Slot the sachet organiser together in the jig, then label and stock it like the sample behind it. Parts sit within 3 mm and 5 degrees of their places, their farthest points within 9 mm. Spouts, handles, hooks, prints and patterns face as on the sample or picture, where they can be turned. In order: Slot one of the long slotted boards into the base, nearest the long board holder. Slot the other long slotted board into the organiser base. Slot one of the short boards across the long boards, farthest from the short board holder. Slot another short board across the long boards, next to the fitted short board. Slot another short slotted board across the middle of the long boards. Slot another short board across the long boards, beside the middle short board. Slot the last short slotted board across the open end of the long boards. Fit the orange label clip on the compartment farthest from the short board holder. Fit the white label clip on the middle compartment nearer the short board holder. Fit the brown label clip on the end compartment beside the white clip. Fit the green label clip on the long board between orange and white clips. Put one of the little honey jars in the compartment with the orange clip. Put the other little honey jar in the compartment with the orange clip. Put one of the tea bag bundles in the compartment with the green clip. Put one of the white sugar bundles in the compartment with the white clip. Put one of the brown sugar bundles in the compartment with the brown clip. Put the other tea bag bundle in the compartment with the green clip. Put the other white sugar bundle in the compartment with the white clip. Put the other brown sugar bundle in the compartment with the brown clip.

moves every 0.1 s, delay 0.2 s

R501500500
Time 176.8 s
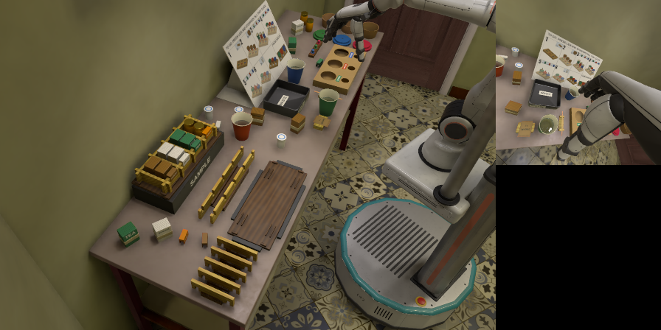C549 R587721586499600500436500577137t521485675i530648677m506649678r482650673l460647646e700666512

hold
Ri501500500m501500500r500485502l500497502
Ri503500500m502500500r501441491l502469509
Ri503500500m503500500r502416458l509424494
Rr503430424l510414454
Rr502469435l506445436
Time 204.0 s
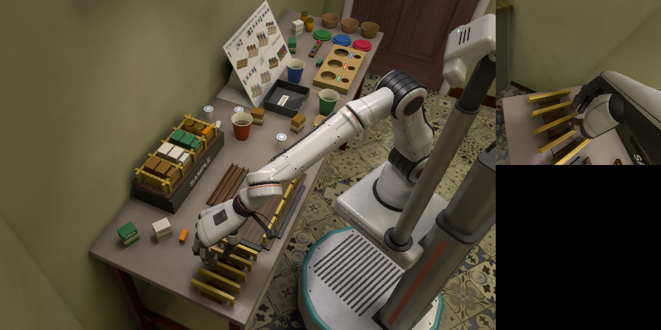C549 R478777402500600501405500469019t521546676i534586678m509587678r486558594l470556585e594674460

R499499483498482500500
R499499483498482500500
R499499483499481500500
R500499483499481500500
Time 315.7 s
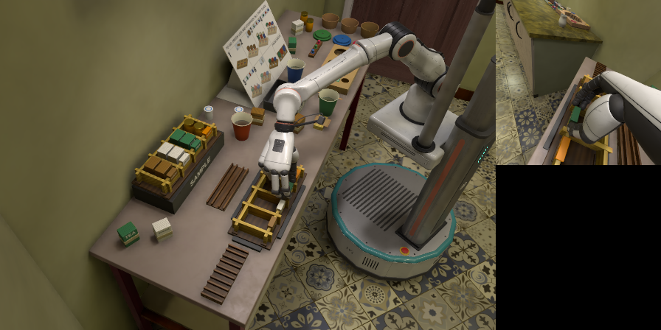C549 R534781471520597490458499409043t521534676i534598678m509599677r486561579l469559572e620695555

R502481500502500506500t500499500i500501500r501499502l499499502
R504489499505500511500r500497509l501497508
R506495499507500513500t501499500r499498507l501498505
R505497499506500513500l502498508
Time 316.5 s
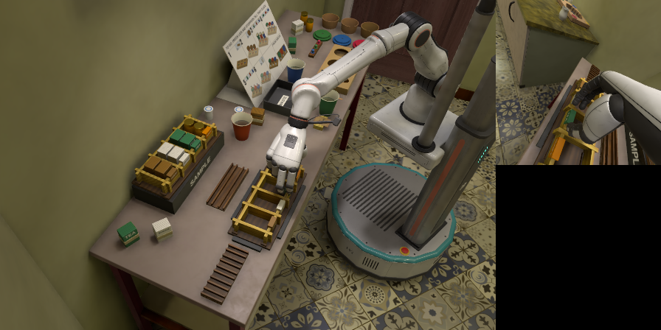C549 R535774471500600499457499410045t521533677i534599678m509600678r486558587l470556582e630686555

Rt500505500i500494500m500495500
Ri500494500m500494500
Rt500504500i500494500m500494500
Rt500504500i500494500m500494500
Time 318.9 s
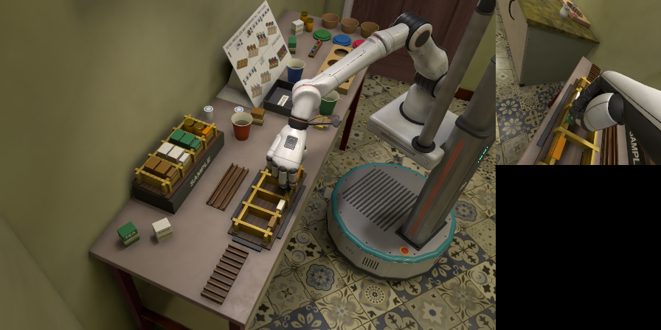C549 R535776471500600499458500409000t522560675i533571678m509571677r486557589l470556580e630686555

R500499500r499501496l500501497
Rr499502498
Rt500502500i500499500l500501500
Rr500501501l501500501
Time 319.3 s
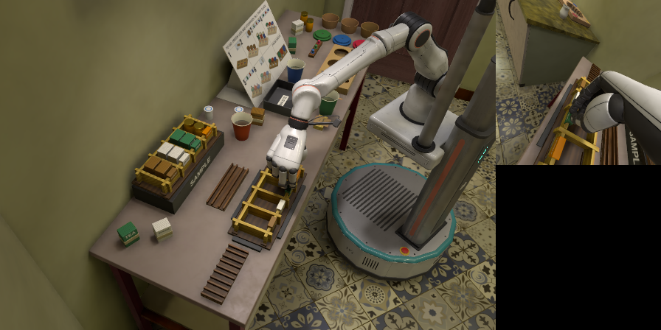C549 R535775471500600499457500409000t521558676i534573678m509573677r486557584l470558576e630686555

Rm500499500
Rl501499501
R500500501i499498499r500500501
R500503501
R501505501
R501505501
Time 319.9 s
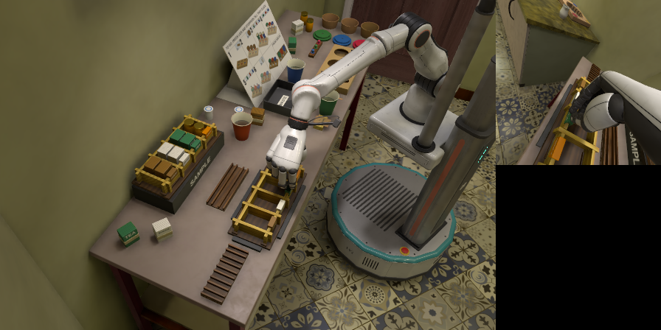C549 R534776471500600499458500409000t521558676i534573678m509573677r486558586l470557577e630686555

R501505501t501510496i499495498m499495497l500500501
R501505501t502519493i498491497m499491496r500501499l500500499
R501505501t503523491i497489496m499489495r500501497l500501497
R501505501r500501496
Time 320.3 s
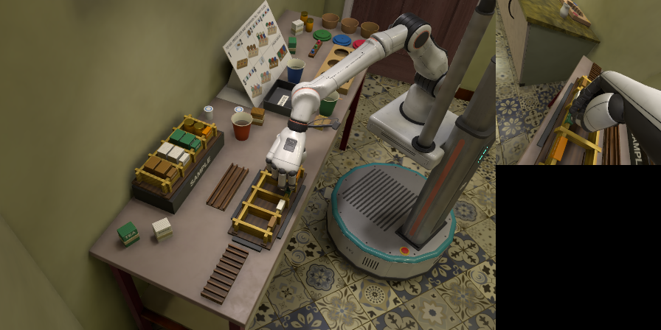C549 R535778471500600499457500409000t522560676i534572677m508572677r486558586l469557578e629687555

R501506501r499501496l501501497
R501509501r499501497l500501498
R501511501r499501497l500501498
R501513501r500502498
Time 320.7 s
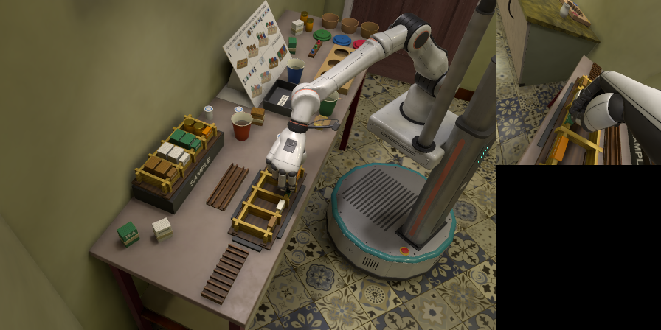C549 R534779471500600499457499410000t521561675i533571678m508570677r486559582l469558574e629687555

R501516501
R501518501
R501521502
R501523502
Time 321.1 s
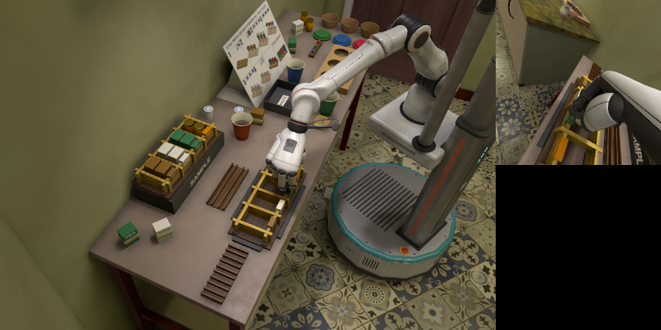C549 R534779471500600499457499410000t521560675i533571677m508570677r486561580l469559572e629687554

R501525502
R500500500500500500500
hold
R501501501
hold
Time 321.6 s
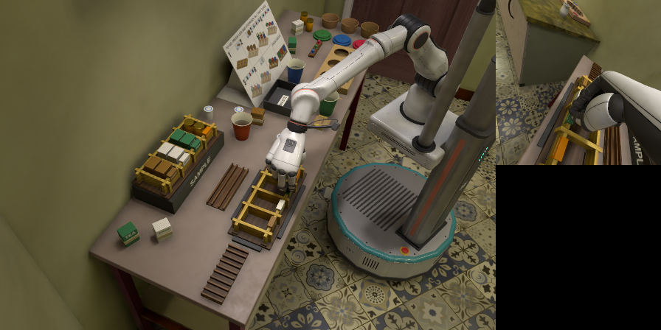C549 R534779470500600499457499410000t521561675i533571678m508571677r486561580l469559572e629687554

hold
hold
R501490502
R502479504501500500500
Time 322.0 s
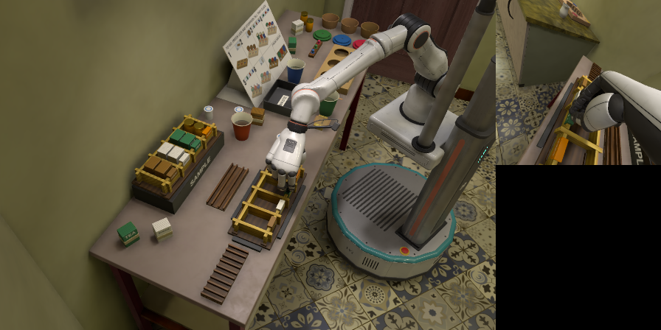C549 R534779470500600499457499410000t521561675i533571678m508571677r486561580l469559572e629687555

R504469514501504500500m499491495
R507469526500509500500t502520492m499492495
R510478540500513500500t502509495i499501499m500500497r500499502l501499502
R512491550500516500500t500489500i501512501m501515501r500497509l501499505
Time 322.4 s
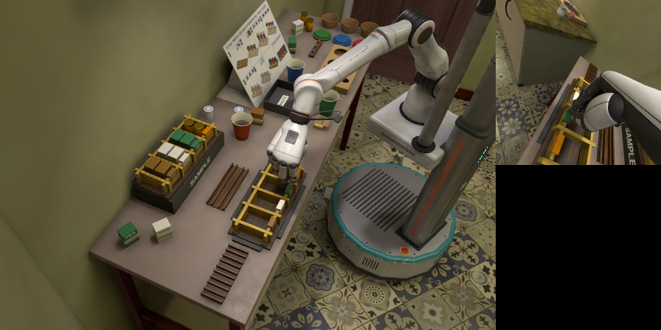C549 R535770474500600499454500411000t521561675i533571678m508571677r486561580l469559572e632684557

R513499554500517500500t501479502i501526501m501521502r500497507l502496508
R514500554501518500500t500478503i501519501m501526503r500498510l501497509
R514500553502518499500t500481502i499515500m500516501r500499507
R513500553502517499500i499507499r500499504l500500504
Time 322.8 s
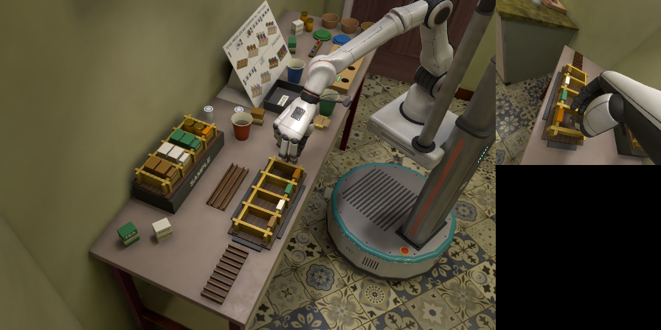C549 R540766496499600498434498425020t522547676i534589679m509588678r486558587l470556579e646673567

R513500555501517500500r500500502
R513500555501518500500i500502500
R513500554502518499500
R513500554502518499500
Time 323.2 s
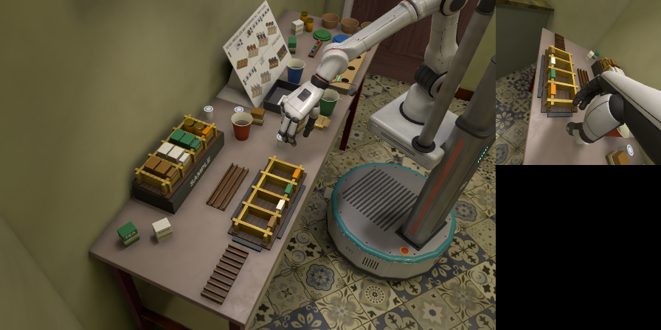C549 R546766522499600498414498449045t522534677i533600678m509599678r486557593l470555584e663666578

R513500554502517499500
R513499554502517499500
R513499554502518499500
R513500554502518500500
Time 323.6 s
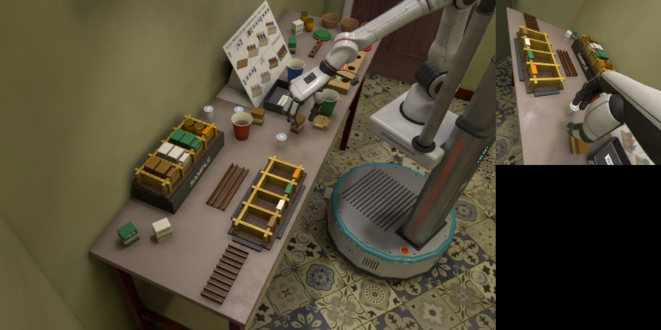C549 R552767545499600498404499473045t522533677i533600678m509599678r486557594l470555584e675664583

R513500555502518500500
R513500554502518499500
R513499555502518499500
R513499555502518499500
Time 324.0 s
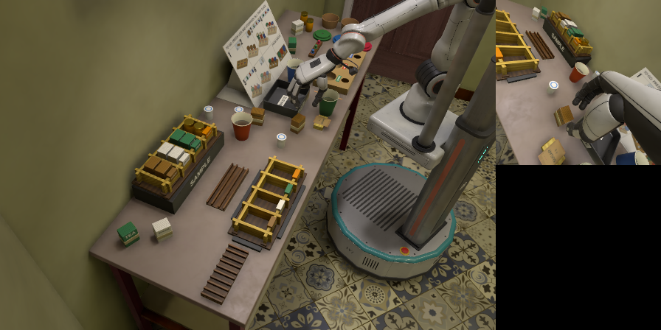C549 R557767568499600498400499500045t522533677i533600678m509599678r486557594l470555584e686664585

R513500555502518499500
R513500554502518499500
R513500555502518499500
R513499554502518500500
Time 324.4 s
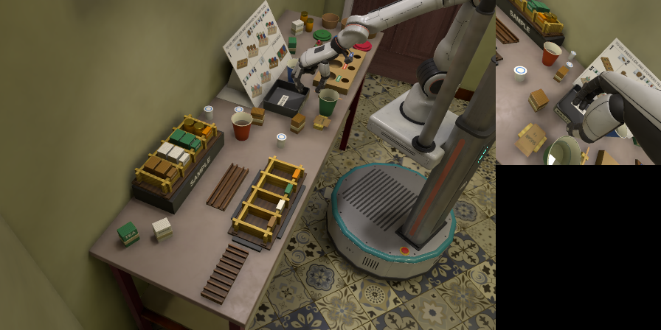C549 R562767591499600498404500527045t522533677i533600678m509599678r486557594l470555584e692664584

R513500555502518499500
R513500555502518499500
R513500555502518499500
R513500555502518500500
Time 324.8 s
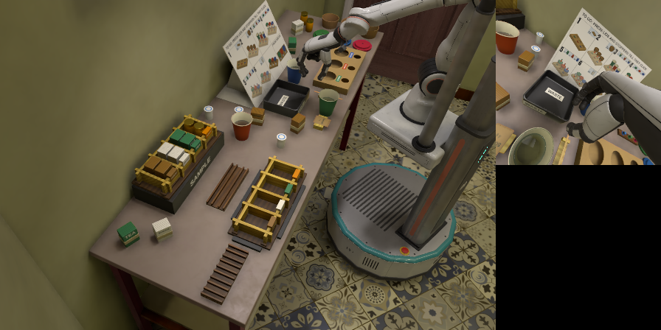C549 R567767611499600498413500549045t522533677i533600678m509599678r486557594l470555584e693665582

R511500555501518500500
R510501555501518499500
R509501556502518499500
R509502556502518499500
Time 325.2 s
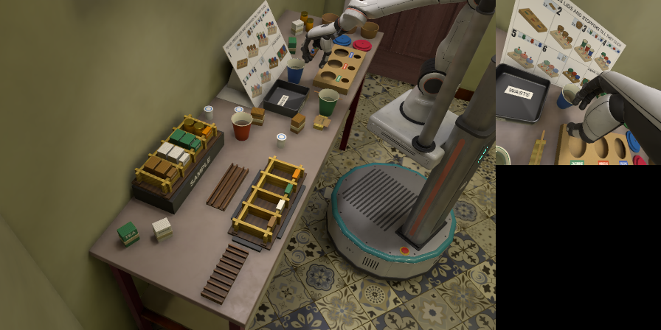C549 R572767635499600498429501570045t522533677i533600678m509599678r486557594l470555584e690664581

R508503556502518499500
R506503555502517499500
R505503556502517499500
R505504555502517500500
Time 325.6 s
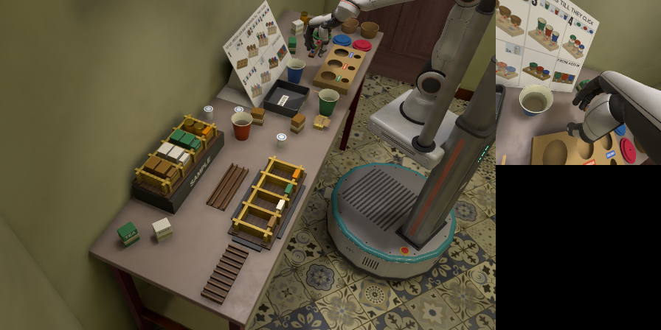C549 R575769661499600498452502588045t522533677i533600678m509599678r486557594l470555584e678664587

R504505555502518500500
R503505555502518499500
R503505556502517499500
R503505556502517500500
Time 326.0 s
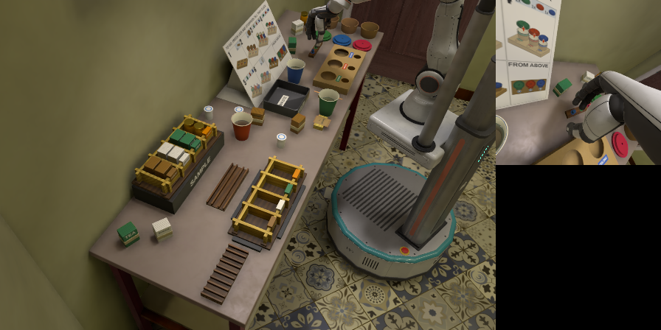C549 R577771685499600498476502597045t522533677i533600678m509599678r486557594l470555584e666666597

R503505555502517500500
R503505556502517500500
R503505556502517500500
R503505555502517499500
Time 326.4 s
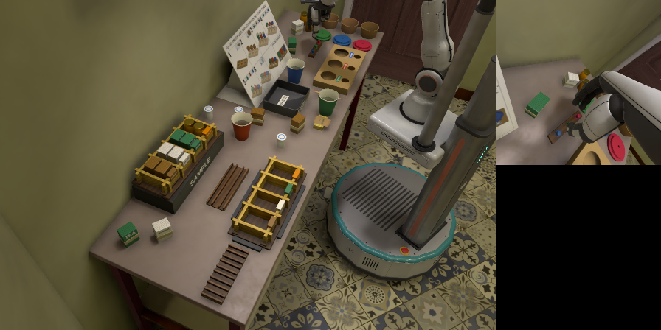C549 R578773706499600498498502600045t522533677i533600678m509599678r486557594l470555584e657670607

R503505555501517499500
R503506555501517500500
R503505552502516500500
R503505546502514500500
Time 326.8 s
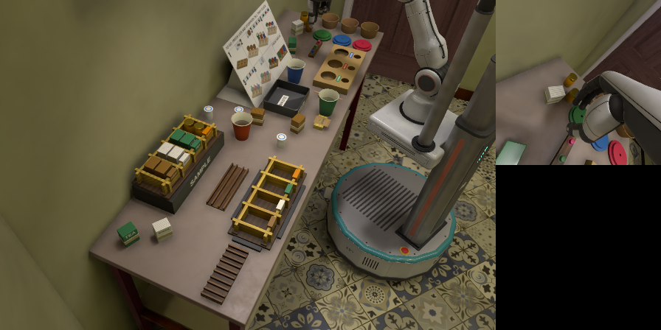C549 R579776733499600498527502596045t522533677i533600678m509599678r486557594l470555584e643684627

R502503534502511500500
R502502524501507500500
R500500512501503500500
hold
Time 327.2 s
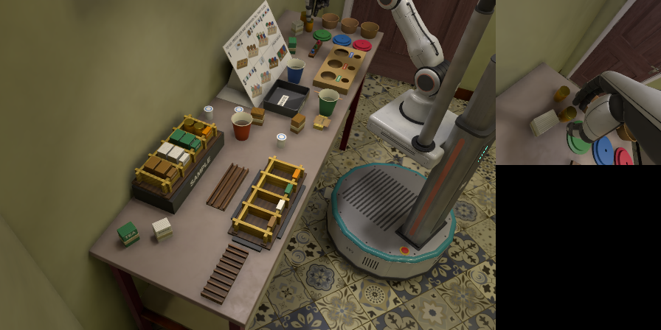C549 R580777747499600499542501591045t522533677i533600678m509599678r486557594l470555584e638695636

hold
hold
R502508499501500500500
R502515499
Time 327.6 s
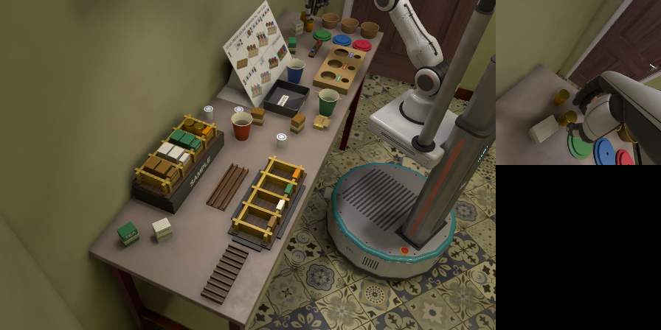C549 R580777749499600500543501590045t522533677i533600678m509599678r486557594l470555584e637698639

R502517499501500500500
R501512499
R501506499
hold
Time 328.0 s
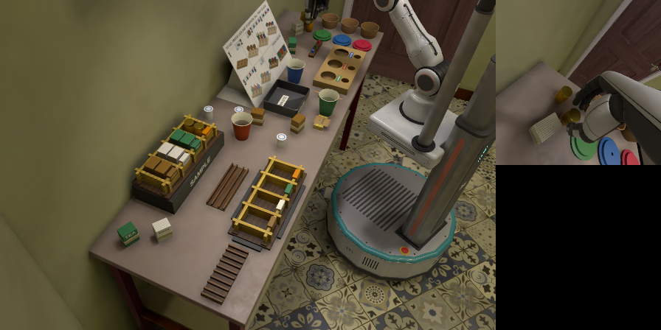C549 R580783749499600501543500590045t522533677i533600678m509600678r486557594l470555584e636698639

hold
Rt500505500i500497500m500496500
Rt500507500i500491500m500491500
Rt500507500i500489500m500494500
Rt500506500i500494500m500494500
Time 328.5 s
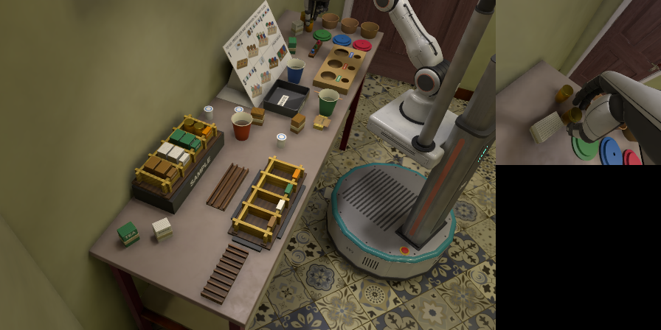C549 R580784749499600501543500590044t522534677i533599678m509599678r486557594l470555584e636698639

Rt500502499i500499499m500499499
Rt500506498i500499499m500497499r500500499l500500499
Rt501509497i499496498m500497498r500500496l501500496
Rt501507498i499496499m500497499
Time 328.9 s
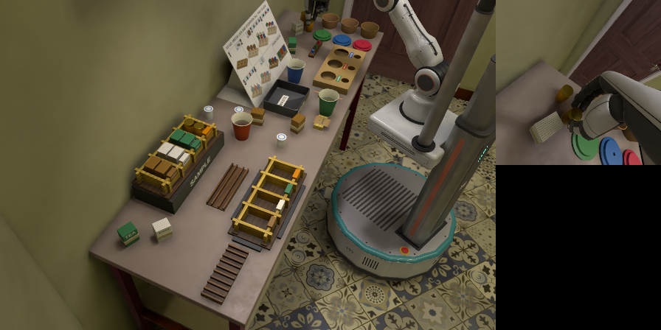C549 R580784749499600501543500590030t521540677i534592678m509591678r486557594l470555584e636698639

R501497500r500500496l501501496
R501488500m500497499r500500496l501501496
R501477499t500506499r500500496
R501462499r500501496l500501497
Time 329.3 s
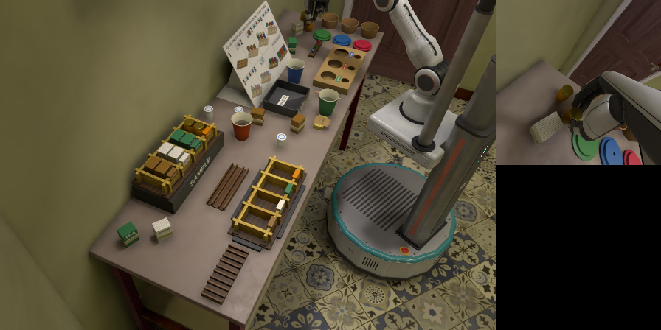C549 R580784749499600501543500590029t522541676i533592678m509591678r486557589l470556580e636698639

R500453497r500501496l500501497
R500450489500497500500t501508498i500495499m500496499r500501496l500501497
R500455478500494500500t501509498r499501496l500501497
R499470463500490500500
